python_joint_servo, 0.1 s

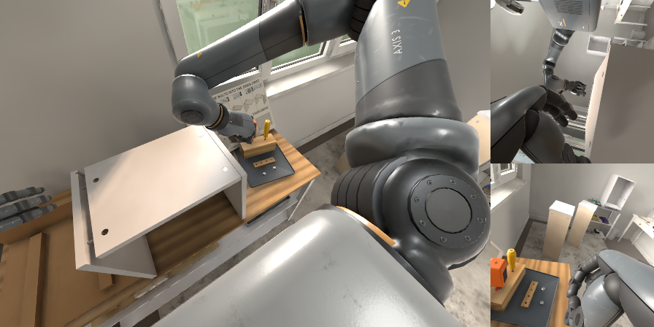R joints 111 66 -111 114 -89 101 1, 452 -235 1133, 29 -11 -95, -41 -91 -1, 0, tips 17 40 107, 24 51 109, 6 44 72, -13 40 64. L joints 38 97 -69 98 6 72 17, 490 274 1146, 46 -68 -58, 46 74 -50, 56, tips 17 -10 124, 27 -83 124, 6 -83 125, -16 -84 121. Torso joints 767. Base. Head -33 54. Camera 112 -39 1518, 50 -32 -80, -54 -84 0
right.servo_j([1.940, 1.161, -1.936, 1.983, -1.561, 1.758, 0.014])
right.gripper.move(0.000)
right.move_thumb(0.017, 0.040, 0.107)
right.move_index(0.024, 0.051, 0.109)
right.move_middle(0.006, 0.044, 0.072)
right.move_ring(-0.013, 0.040, 0.064)
left.servo_j([0.665, 1.688, -1.204, 1.702, 0.103, 1.265, 0.296])
left.gripper.move(0.056)
left.move_thumb(0.017, -0.010, 0.124)
left.move_index(0.027, -0.083, 0.124)
left.move_middle(0.006, -0.083, 0.125)
left.move_ring(-0.016, -0.084, 0.121)
torso.move(0.767)
base.move(0.000, 0.000, 0.000)
head.move(-0.568, 0.934)

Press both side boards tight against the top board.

right.servo_j([1.942, 1.201, -1.952, 2.026, -1.694, 1.694, -0.098])
right.move_thumb(0.017, 0.042, 0.106)
right.move_index(0.024, 0.049, 0.107)
right.move_middle(0.006, 0.044, 0.069)
right.move_ring(-0.013, 0.040, 0.062)
left.servo_j([0.676, 1.657, -1.220, 1.673, 0.106, 1.294, 0.415])
left.move_index(0.027, -0.083, 0.125)
left.move_middle(0.006, -0.084, 0.125)
left.move_ring(-0.016, -0.085, 0.121)
